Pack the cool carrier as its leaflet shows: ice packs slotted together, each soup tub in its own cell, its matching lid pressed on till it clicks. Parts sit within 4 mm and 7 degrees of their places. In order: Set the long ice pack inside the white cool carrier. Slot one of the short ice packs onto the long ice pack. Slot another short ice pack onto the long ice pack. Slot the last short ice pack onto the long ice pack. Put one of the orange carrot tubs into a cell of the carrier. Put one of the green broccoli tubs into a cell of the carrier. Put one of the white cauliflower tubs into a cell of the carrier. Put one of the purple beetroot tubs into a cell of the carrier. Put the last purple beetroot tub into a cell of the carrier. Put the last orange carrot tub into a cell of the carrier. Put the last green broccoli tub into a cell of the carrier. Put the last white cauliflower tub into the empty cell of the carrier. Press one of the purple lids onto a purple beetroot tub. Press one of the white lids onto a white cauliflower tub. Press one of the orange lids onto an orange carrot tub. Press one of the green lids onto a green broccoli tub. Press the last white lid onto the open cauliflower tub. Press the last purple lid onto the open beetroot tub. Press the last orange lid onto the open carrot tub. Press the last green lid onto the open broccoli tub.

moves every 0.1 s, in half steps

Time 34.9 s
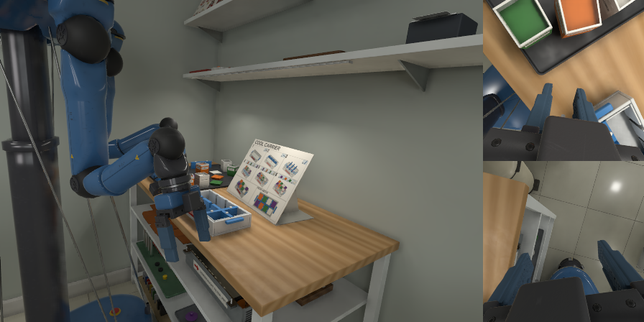C512 R480580381526595484449500414094e403558428 L436584545512597522599490489032e354557529

L435504587503468507500
L435502587503468507500
L435502587502470508500
L433502585502470508500
L435502584500470507500
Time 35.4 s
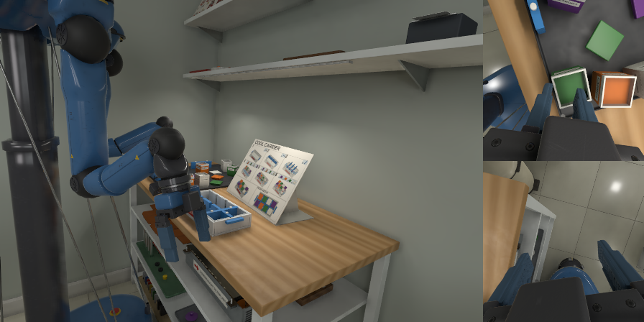C512 R480580381526595484449500414094e403558428 L418585569500597525598496518032e351556521

L435504584500472507500
L435504587501472506500
L435502587501472506500
L436502585502474504500
L439502584503476502500
